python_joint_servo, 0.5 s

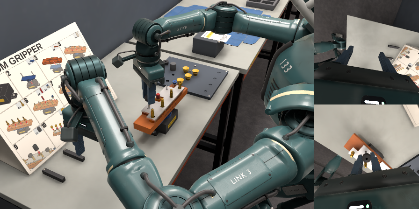R joints 91 2 -82 74 -91 98 -163, 472 55 123, 0 0 -100, 81 -58 0, 24. L joints 90 67 -72 102 93 -108 -56, 435 362 171, 1 2 -100, 100 -2 1, 76. Torso joints 257. Base. Camera 76 758 699, 37 -71 -60, -89 -46 0
right.servo_j([1.590, 0.037, -1.429, 1.289, -1.592, 1.716, -2.839])
right.gripper.move(0.024)
left.servo_j([1.567, 1.171, -1.249, 1.777, 1.617, -1.883, -0.981])
left.gripper.move(0.076)
torso.move(0.257)
base.move(0.000, 0.000, 0.000)

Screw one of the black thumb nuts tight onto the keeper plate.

right.servo_j([1.577, 0.026, -1.437, 1.280, -1.598, 1.705, -2.844])
right.gripper.move(0.000)
